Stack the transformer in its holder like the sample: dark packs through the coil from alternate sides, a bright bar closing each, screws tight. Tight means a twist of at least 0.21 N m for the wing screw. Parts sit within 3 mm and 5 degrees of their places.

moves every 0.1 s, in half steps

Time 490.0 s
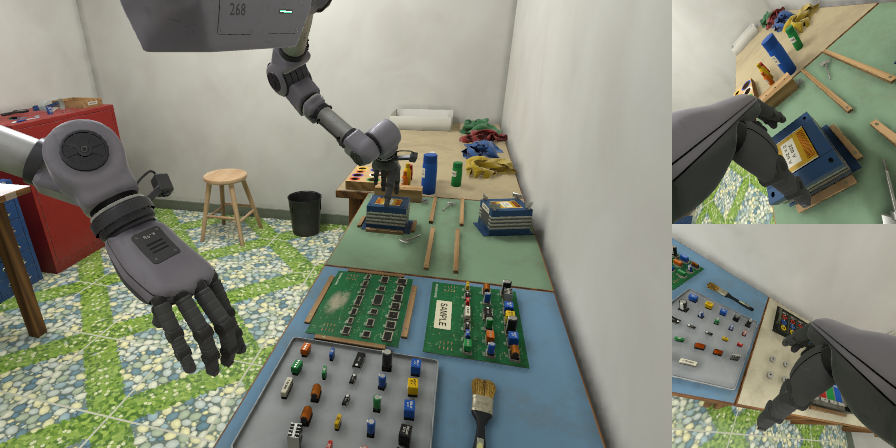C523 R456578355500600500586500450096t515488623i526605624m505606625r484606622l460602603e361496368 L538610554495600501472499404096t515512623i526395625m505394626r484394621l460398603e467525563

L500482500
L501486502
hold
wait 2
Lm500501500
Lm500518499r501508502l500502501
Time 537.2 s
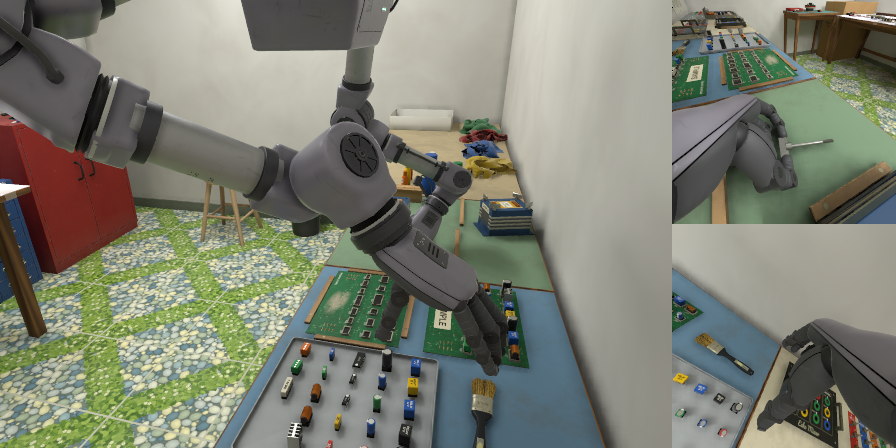C523 R525578350500600500596500473096t515488623i526605624m505606625r484606622l460602603e429496339 L539634520451583528539492592014t516475608i522436609m505456570r489460563l473463556e509549529

L501506502503498501500i500505498m500500497r500500497l500500498
Lm500500497r500500497l500499498
L499504503
L499504503m500500497r500499497l500499498
L499498503
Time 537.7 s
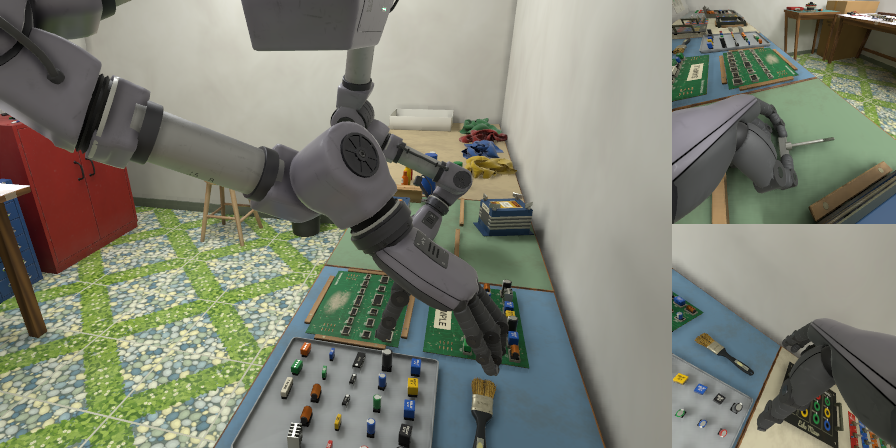C523 R525578351500600500596500473096t515488623i526605624m505606625r484606622l460602603e429496339 L539634520451583528538492592013t516475608i522436609m505456565r489460559l473462553e509549529

L499488503
L499480503m500499498r500499498l500499499
L501478502t501497498i500503499m500499499
L500484500t501498499i500502500m500499501r500499500l500499501
Lm500500503r500500502l500500502
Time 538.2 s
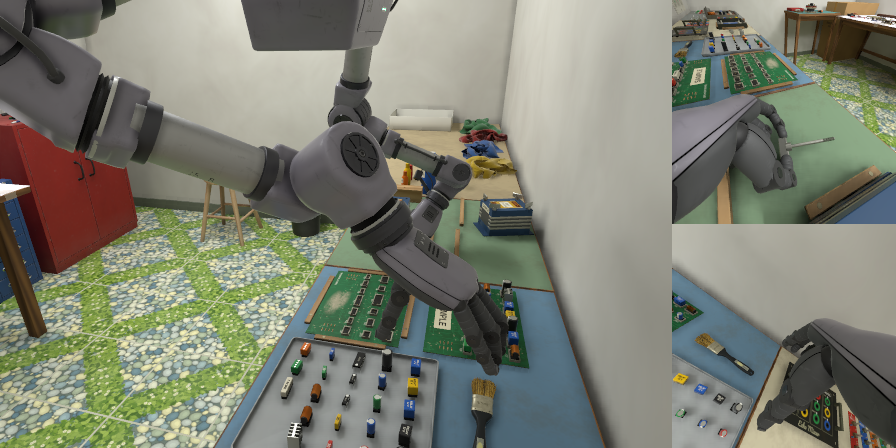C523 R525578351500600500596500473096t515488623i526605624m505606625r484606622l460602603e430496339 L539630520451582528538491592014t515475609i522436609m505455563r488458557l472461552e507548532

Lm500501504r500501503
Ll500501502
hold
hold
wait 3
L501484502504498501500
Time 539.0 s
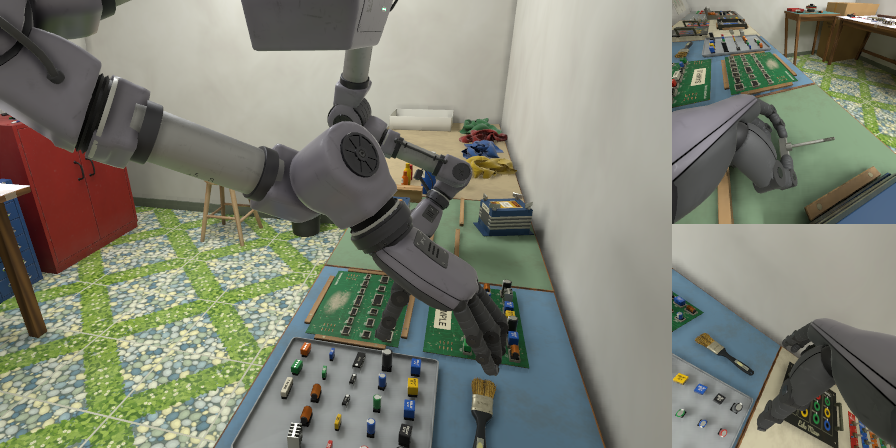C523 R525578351500600500596500473096t515488623i526605624m505606625r484606622l460602603e429496339 L539629520450582528538491592013t515475609i522436610m505456567r488459559l473461554e508548532

L501470504511496500500
L503464509522492501500
L505464515532488501500
L507466519542482499500t500497498i500503499
L508468521549480499500l500500499
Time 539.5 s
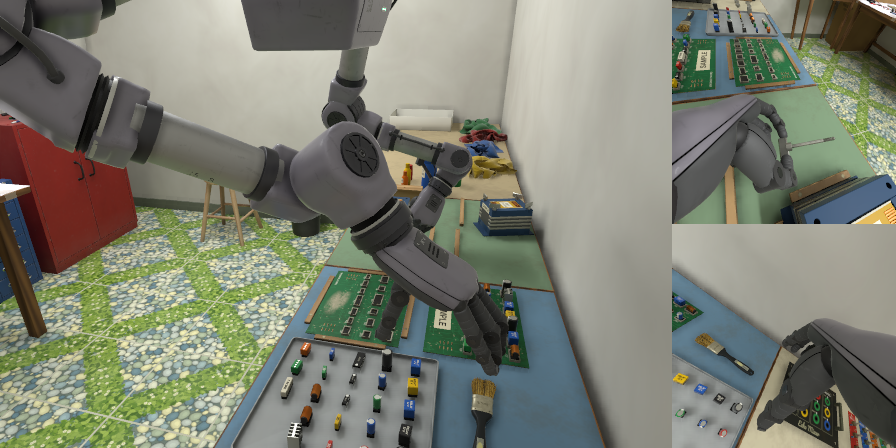C523 R525578351500600500596500473096t515488623i526605624m505606625r484606622l460602603e429496339 L540620524447574542529468590013t515475609i522436610m505456567r488459559l473461554e503546534

L508470521552478496500t500496498i500504498m500499499r500499499l500499499
L508472523557476492500i500505498m500499498r500499498l500499498
L507474525558476489500t501495498m500500497l500499498
L507474525557476486500m500500497r500499498
L507476525555476482500l500499499
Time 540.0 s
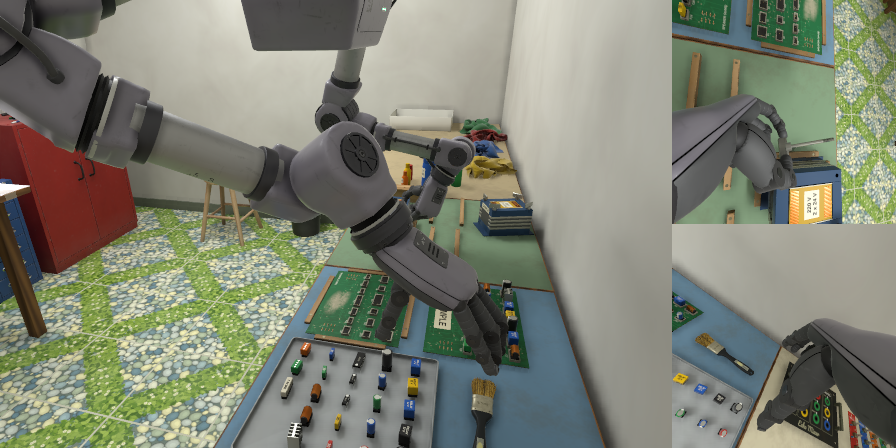C523 R525578350500600500596500473096t515488623i526605624m505606625r484606622l460602603e429496339 L542611531441552562505426567013t515474608i522436609m505456564r488458557l472460552e499547529

L507478525554476480500
L507478525553476476500
L507478525550478473500
L508478527550480469500
L508480527549480465500
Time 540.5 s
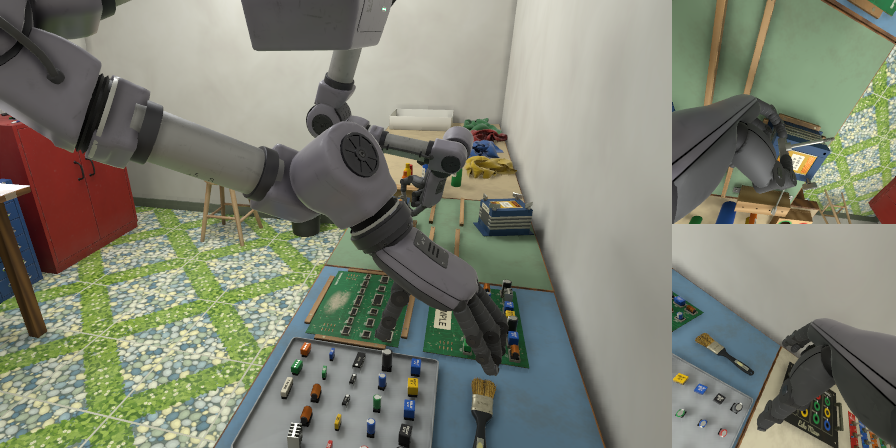C523 R525578351500600500596500473096t515488623i526605624m505606625r484606622l460602603e429496339 L544604538436535568472406522013t515474608i522436609m505456563r488457557l472460552e494548522

L506478528546482462500
L507478530543484461500
L507478530542486457500
L507478530540488453500
L505478530537492450500
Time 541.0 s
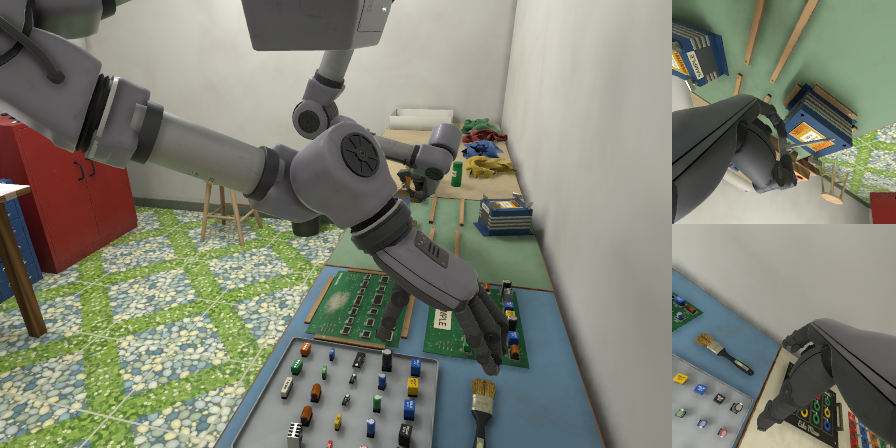C523 R525578350500600500596500473096t515488623i526605624m505606625r484606622l460602603e429496339 L547598546438533571436426479013t515474608i522436609m505456563r488457557l472460552e486545519

L505478530533494450500
L505478530529496447500
L505478530526500444500
L503478531522504443500
L503480533520506444500
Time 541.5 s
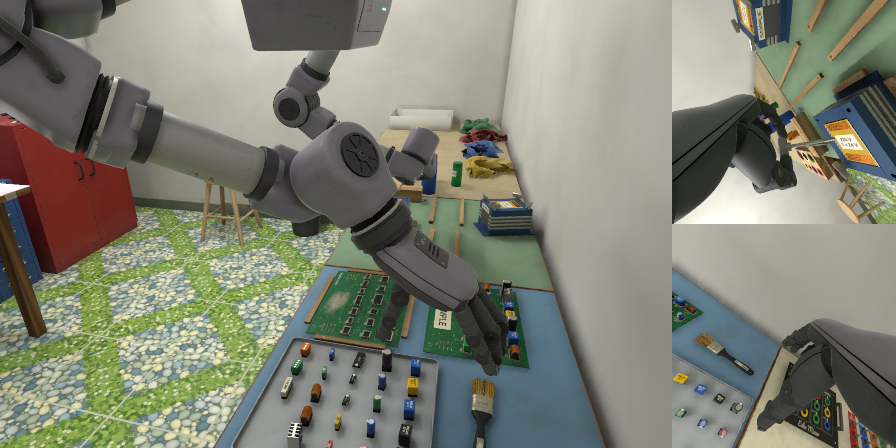C523 R525578350500600500596500473096t515488623i526605624m505606625r484606622l460602603e430496339 L549592555456542579410475464013t515474608i522436609m505456563r488457557l472460552e474538523

L503484533515508448500
L502492529509510456500
L502504523507510466500t501496498i500504499r500500499l500500499
L502516516504506477500i500503499
L501522508502504489500t501498499i500502500m500500502r500501501l500501501
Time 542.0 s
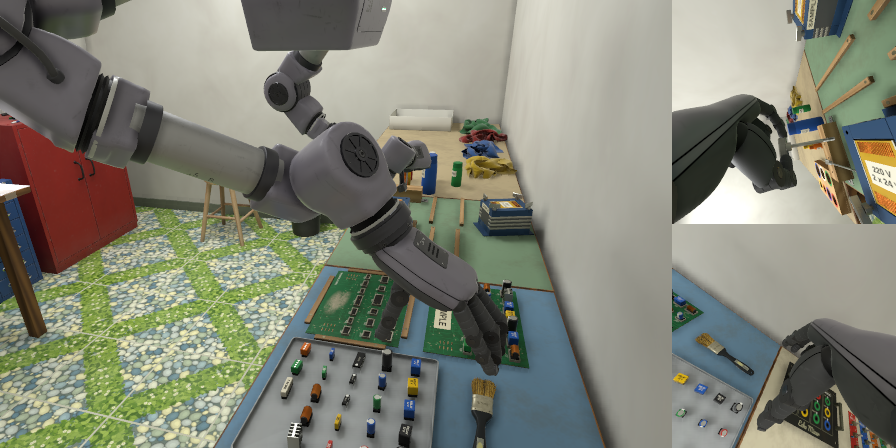C523 R525578351500600500596500473096t515488623i526605624m505606625r484606622l460602603e429496339 L551592562479547586405513470014t515474608i522436610m505456563r488457556l472460551e470531532

L501524502m500500503r500501503l500501502
L500516500l500501503
Lm500500502r500501503l500501502
hold
hold
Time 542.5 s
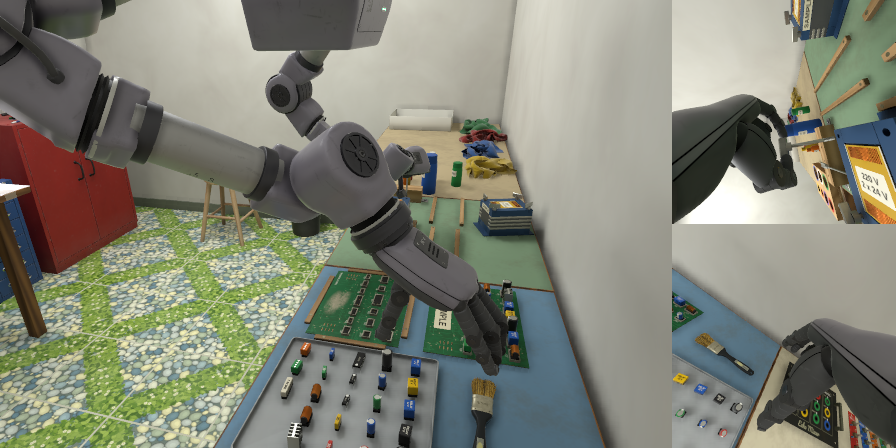C523 R525578351500600500596500473096t515488623i526605624m505606625r484606622l460602603e429496339 L551595563481547586405514471014t515474609i522435610m505456567r488459559l473461554e471532531

L501502497504500499500
L501504496510500498500
L500504494510500498500
L501504496508500499500
L502502499
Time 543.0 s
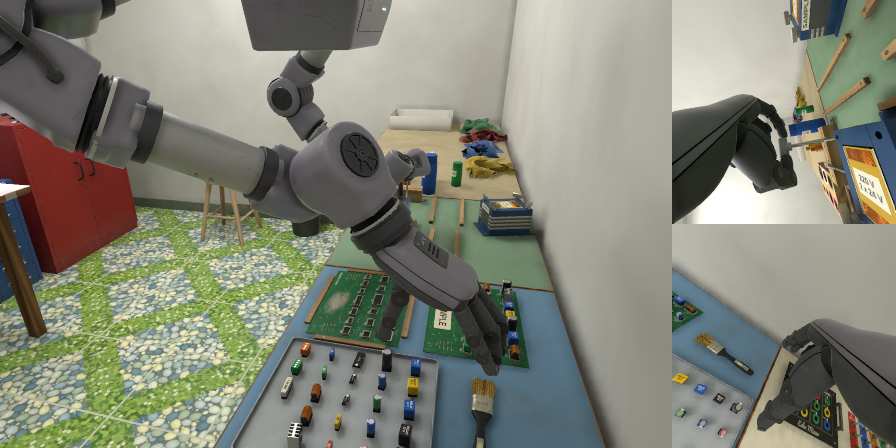C523 R525578350500600500596500473096t515488623i526605624m505606625r484606622l460602603e429496339 L551596562481542589406517472014t515474609i522435610m505456567r488459560l473461554e472534529

L502500499
hold
hold
L500502500
L499504503
L499506503
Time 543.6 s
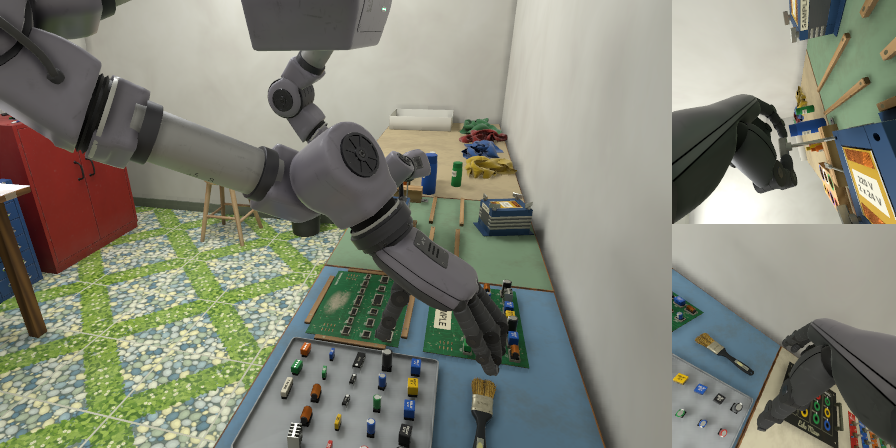C523 R525578351500600500596500473096t515488623i526605624m505606625r484606622l460602603e429496339 L551596562481541589406517472014t515474609i522435610m505456567r488459560l473461554e472534529

L500506500
hold
hold
hold
L500494500
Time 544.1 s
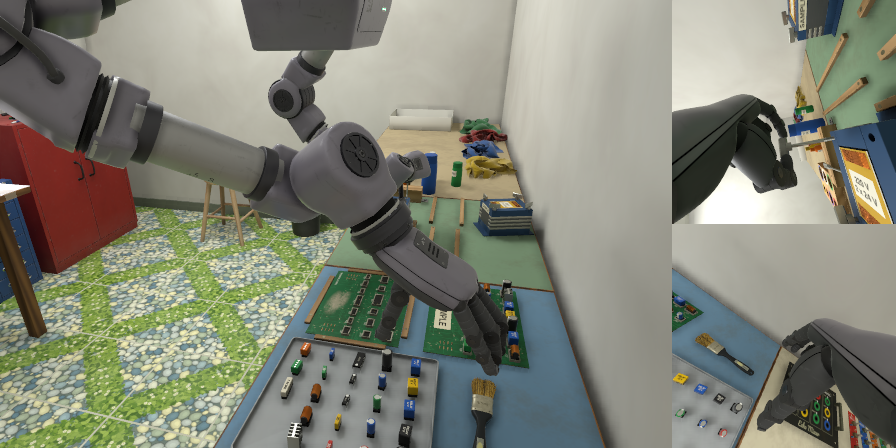C523 R525578351500600500596500473096t515488623i526605624m505606625r484606622l460602603e429496339 L551597562481541589406517472014t515474609i522435610m505456567r488459560l473461554e472534528

L500490500
hold
hold
L500498500
hold
L500500500
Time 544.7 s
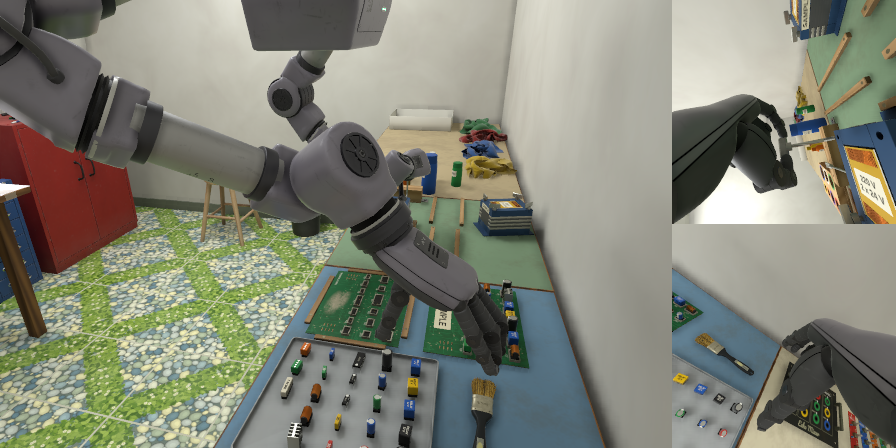C523 R525578351500600500596500473096t515488623i526605624m505606625r484606622l460602603e429496339 L551595562481541589406517472014t515474609i522435610m505456567r488459560l473461554e472534529

L500504500
L501506502
L501506502
L500506500
hold
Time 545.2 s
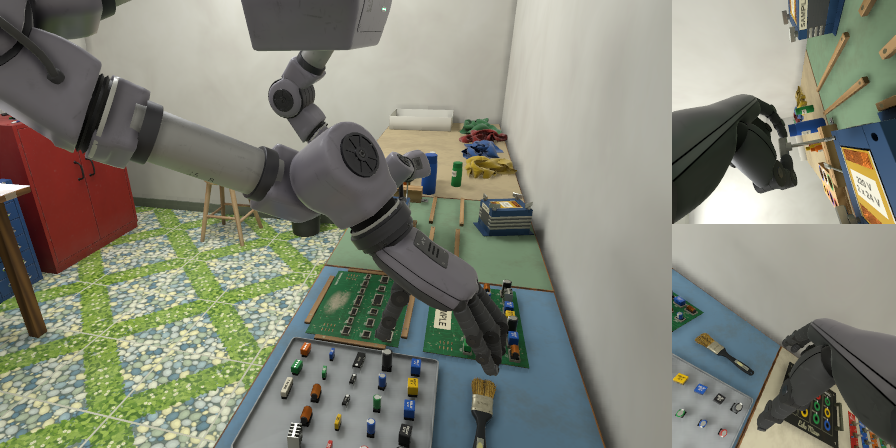C523 R525578351500600500596500473096t515488623i526605624m505606625r484606622l460602603e429496339 L551597562481541589406517472014t515474609i522435610m505456567r488459560l473461554e472534529

hold
hold
L500494500
L500490500
L500492500
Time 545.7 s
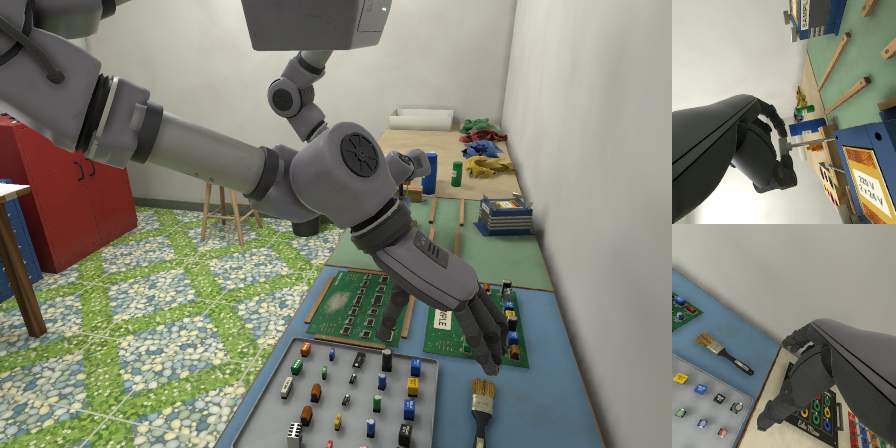C523 R525578351500600500596500473096t515488623i526605624m505606625r484606622l460602603e429496339 L551596562481541589406517472014t515474609i522435610m505456567r488459560l473461554e472534529

hold
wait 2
L501502502
L501506502
L500508500
L500508500
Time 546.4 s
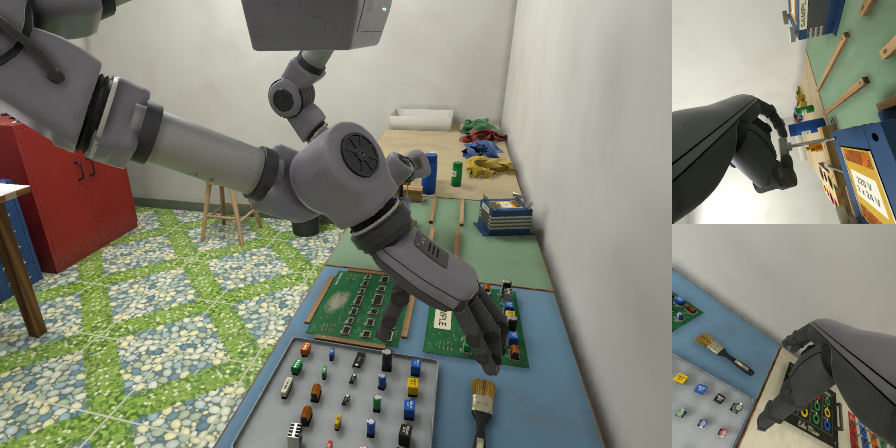C523 R525578351500600500596500473096t515488623i526605624m505606625r484606622l460602603e429496339 L551597562481541589406517472014t515474609i522435610m505456567r488459560l473461554e472534529

L500504500
hold
hold
L499510498504498499500t500496498i500505497
L499520496506500500500i500506497m500500499r500499498l500499499
L501524496504500501500t500494498i500507498m500500497r500499497l500499498
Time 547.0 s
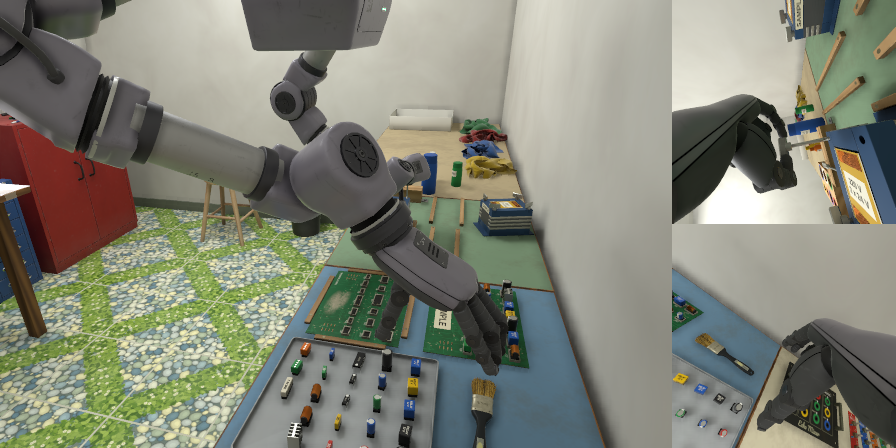C523 R525578351500600500596500473096t515488623i526605624m505606625r484606622l460602603e429496339 L551599562481539590406518472013t515474608i522436609m505456567r488459560l473461554e474536527

L499520498
L500518500m500500497r500499498l500499498
L500516500
hold
L500502500
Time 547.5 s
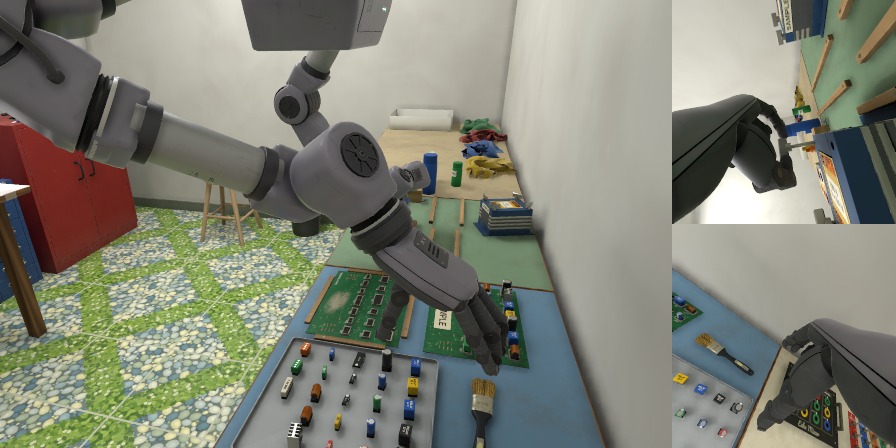C523 R525578351500600500596500473096t515488623i526605624m505606625r484606622l460602603e429496339 L551604561481538590406518472013t514475609i522437610m505456563r488457557l472460551e476538526

hold
hold
L500504500
L500508500
L500512500
L500514500
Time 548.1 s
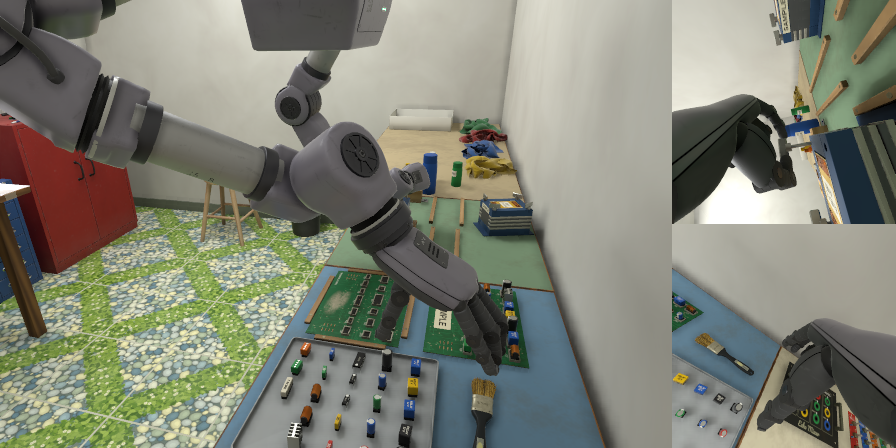C523 R525578351500600500596500473096t515488623i526605624m505606625r484606622l460602603e429496339 L551605561481538590406518472013t514475609i522437610m505456563r488457557l472460551e476538525

hold
Lt503492497m500499500r500500499
Lt503491496i499507497
Lt504490496i500508496
L498504501t504488495i499510495
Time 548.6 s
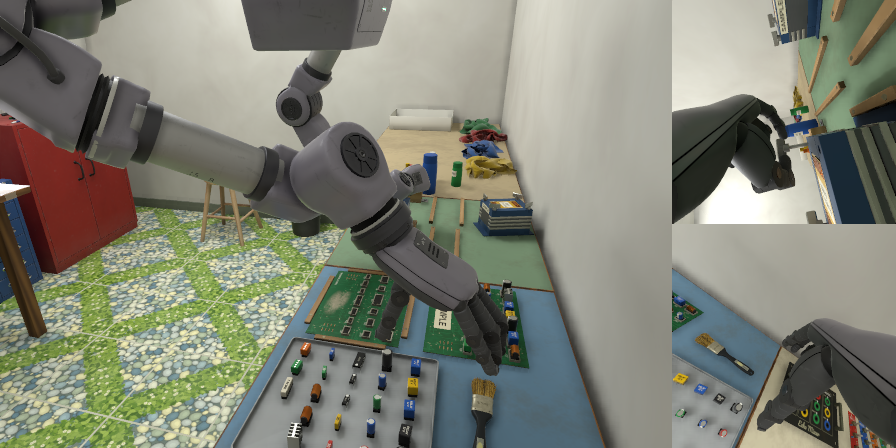C523 R525578351500600500596500473096t515488623i526605624m505606625r484606622l460602603e429496339 L551606561481538590406518472013t513474609i522437610m505455563r488457556l472460551e477539525

L498506501t504487495i499511495
L500510500
L499516498i499510496
L500514500t501494499i500506499
L500508500
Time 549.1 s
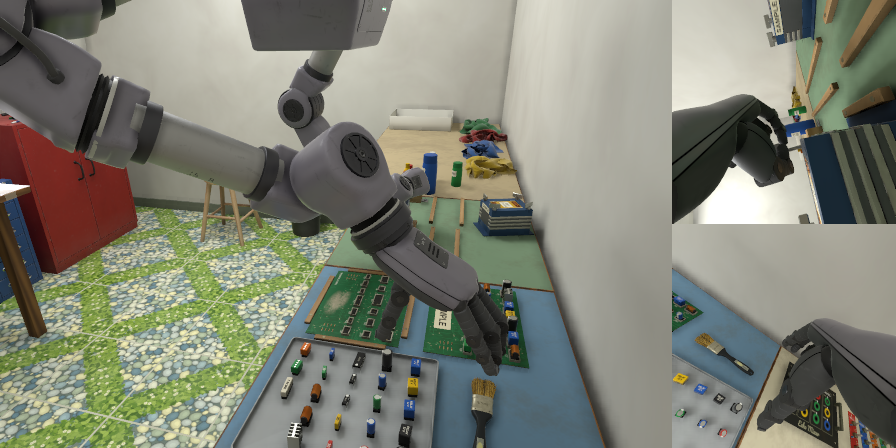C523 R525578351500600500596500473096t515488623i526605624m505606625r484606622l460602603e429496339 L551609561481538590406518472000t517461604i521448605m505455563r488457556l472460551e478540524

Lt498508505i500495505m500501505r500502505l500502504
Lt499505504i500498504m500502511r500503511l501503508
Lt499501503i500501503
Lt500500501i500499501m500500506
Lt500504501i501493500r500500501l500500502
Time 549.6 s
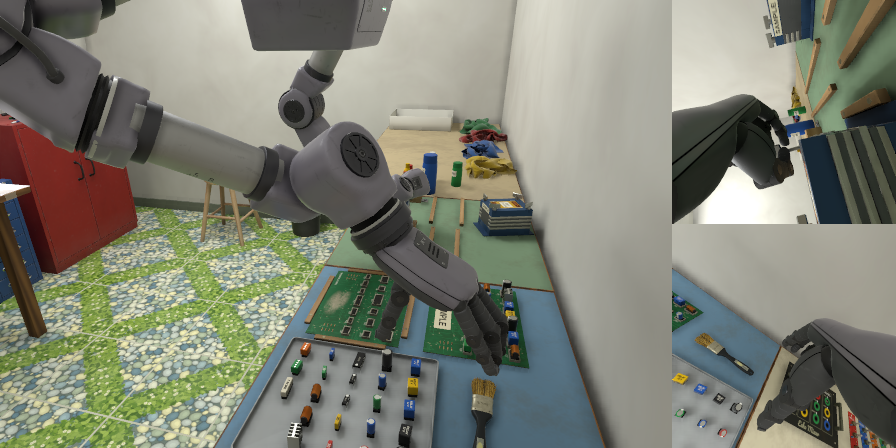C523 R525578350500600500596500473096t515488623i526605624m505606625r484606622l460602603e429496339 L551609561481539590406518472000t516464608i521448610m505457573r489460566l473463559e478540524

Lt500509501i501488500m500500501
Lt500514501i501487500
Lt500513500i501488500
Lt500510501i501489500
Lt500505500
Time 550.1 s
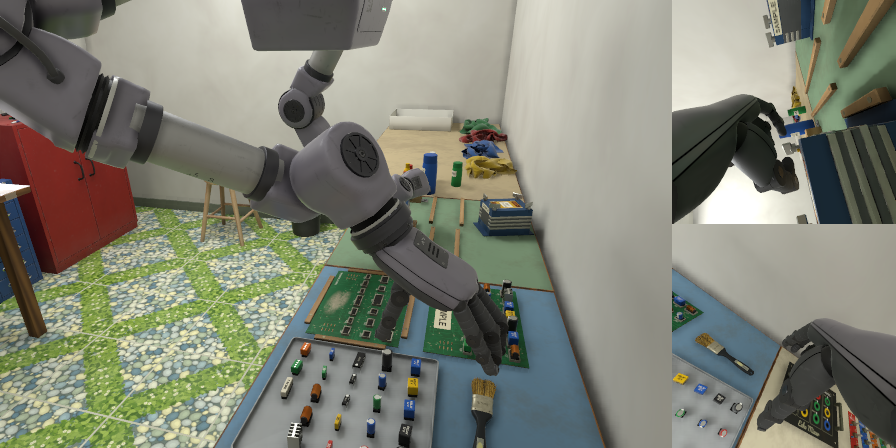C523 R525578351500600500596500473096t515488623i526605624m505606625r484606622l460602603e429496339 L551609561481539590406518472021t516480609i523429610m505457574r489460566l473463560e478540524

hold
hold
hold
hold
L502494493
L503484486
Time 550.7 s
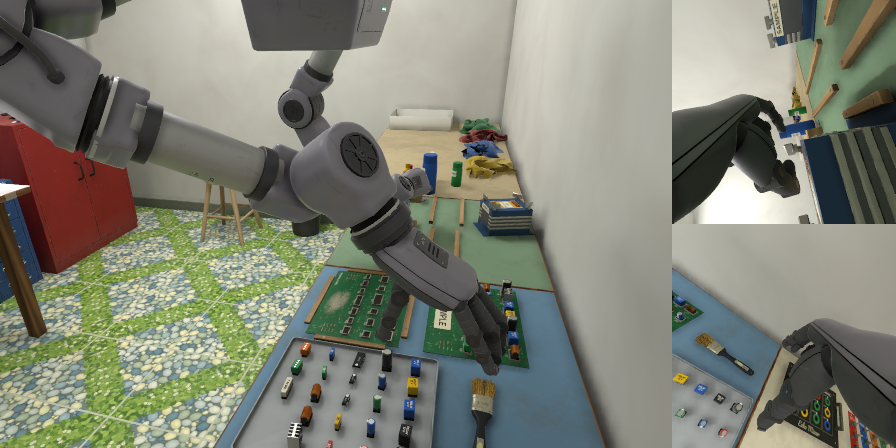C523 R525578351500600500596500473096t515488623i526605624m505606625r484606622l460602603e429496339 L551608560481539590406518472025t516482609i523426610m505457574r489460566l473463560e478540524

L503480486
L503478490
L501484496
hold
hold
